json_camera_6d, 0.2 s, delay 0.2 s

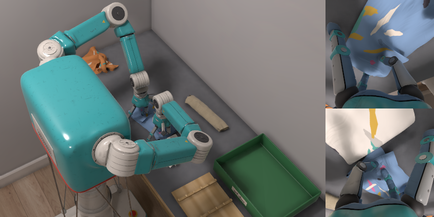R -4 105 1847, -3 64 77, -73 -54 41, 12, tips 0 -13 124, 96 0 108, 0 13 123, -96 0 109. L -98 20 1918, 1 67 74, 66 55 -50, 20, tips 0 5 124, 93 0 111, 0 -29 123, -96 0 109. Base. Camera 1484, 2 -65 -76
{"right": {"position": [-0.004, 0.105, 1.847], "rotation": [-0.677, 0.552, -0.486, -0.735, -0.538, 0.413], "gripper": 0.012, "thumb": [0.000, -0.013, 0.124], "index": [0.096, 0.000, 0.108], "middle": [0.000, 0.013, 0.123], "ring": [-0.096, 0.000, 0.109]}, "left": {"position": [-0.098, 0.020, 1.918], "rotation": [0.749, -0.496, 0.440, 0.663, 0.555, -0.503], "gripper": 0.020, "thumb": [0.000, 0.005, 0.124], "index": [0.093, 0.000, 0.111], "middle": [0.000, -0.029, 0.123], "ring": [-0.096, 0.000, 0.109]}, "base": [0.000, 0.000, 0.000]}

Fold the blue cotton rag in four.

{"right": {"position": [-0.003, 0.108, 1.849], "rotation": [-0.678, 0.550, -0.488, -0.734, -0.538, 0.414], "gripper": 0.019, "thumb": [0.000, -0.020, 0.126], "index": [0.095, 0.000, 0.109], "middle": [0.000, 0.012, 0.122], "ring": [-0.097, 0.000, 0.109]}, "left": {"position": [-0.092, 0.028, 1.918], "rotation": [0.750, -0.492, 0.443, 0.661, 0.544, -0.517], "gripper": 0.000, "thumb": [0.000, -0.007, 0.117], "index": [0.094, 0.000, 0.110], "middle": [0.000, -0.012, 0.117], "ring": [-0.094, 0.000, 0.111]}, "base": [0.000, 0.000, 0.000]}
